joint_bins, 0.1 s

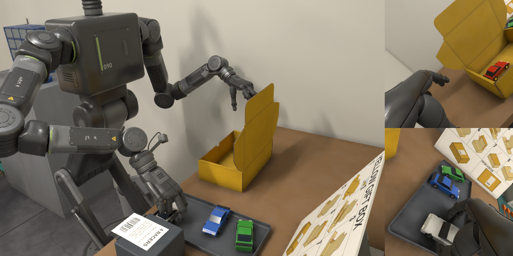R joints 56 52 -88 108 23 -60 78, 457 -218 823, 0 0 -100, 100 -4 0, 48, tips 15 15 124, 23 78 125, 6 78 125, -10 40 66, -21 39 60. L joints -6 17 28 124 48 -72 -26, 401 341 935, 34 -10 -94, -90 25 -35, 96, tips 15 12 123, 24 -106 124, 6 -107 125, -10 -40 66, -21 -40 59. Torso joints 356. Base. Camera 928 -730 1390, -54 73 -41, 82 58 -5

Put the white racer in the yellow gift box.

128 128 128 128 128 128 128 112 129 132 128 128 124 128 128 124 128 128 128 128 128 128 128 128 128 128 128 128 128 128 255 128 128 128 128 128 128 128 128 128 128 128 128 128 128 128 128 128 128 128
